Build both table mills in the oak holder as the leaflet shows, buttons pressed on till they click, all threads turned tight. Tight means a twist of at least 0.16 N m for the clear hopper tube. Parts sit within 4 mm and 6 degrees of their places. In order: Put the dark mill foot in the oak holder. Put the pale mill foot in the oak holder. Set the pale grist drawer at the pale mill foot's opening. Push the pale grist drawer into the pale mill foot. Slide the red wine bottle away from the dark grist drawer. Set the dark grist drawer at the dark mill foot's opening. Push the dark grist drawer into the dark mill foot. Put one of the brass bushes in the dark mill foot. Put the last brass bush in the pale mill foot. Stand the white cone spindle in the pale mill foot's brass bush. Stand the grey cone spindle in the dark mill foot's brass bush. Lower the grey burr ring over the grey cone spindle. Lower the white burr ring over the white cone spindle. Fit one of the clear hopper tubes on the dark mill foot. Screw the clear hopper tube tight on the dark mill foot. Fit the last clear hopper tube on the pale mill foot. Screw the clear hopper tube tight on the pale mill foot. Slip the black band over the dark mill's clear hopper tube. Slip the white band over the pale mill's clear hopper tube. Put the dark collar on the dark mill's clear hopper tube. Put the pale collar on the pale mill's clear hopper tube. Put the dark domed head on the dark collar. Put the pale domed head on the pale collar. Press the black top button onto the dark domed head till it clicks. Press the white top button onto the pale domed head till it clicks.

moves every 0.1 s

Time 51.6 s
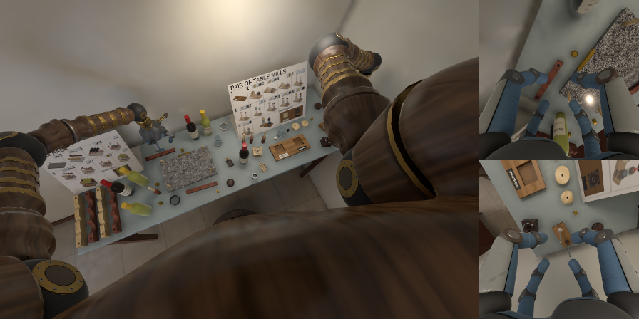C568 R644711422500600500567500574070t500455679i544500679m500544679r456500679e566593370 L385734373500600500599500517070t500545679i545500679m500455679r455500679e360601292

hold
R499497498
R498497497
hold
hold
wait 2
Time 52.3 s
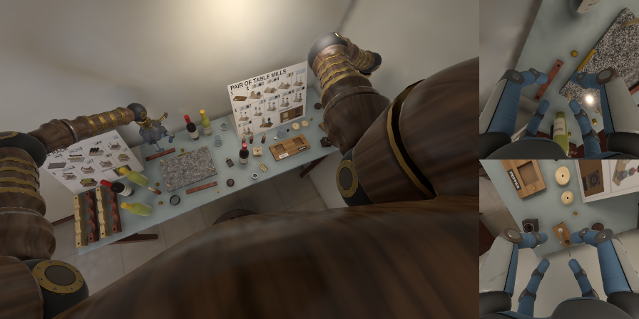C568 R643711422500600500567500574070t500455679i544500679m500544679r456500679e566592370 L385734373500600500599500517070t500545679i545500679m500455679r455500679e360601292

Re497515496
Re494524493
Re495525492
Re497524492
Re498524491
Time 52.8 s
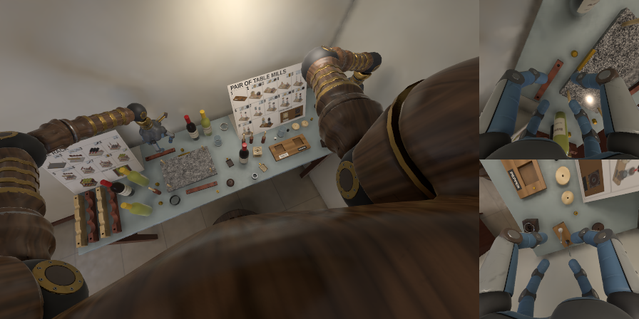C568 R643711422500600500567500574070t500455679i544500679m500544679r456500679e563602367 L385734373500600500599500517070t500545679i545500679m500455679r455500679e360600292

Re499524490
Re501523490
Re502522489
Re503521489
Re505520489
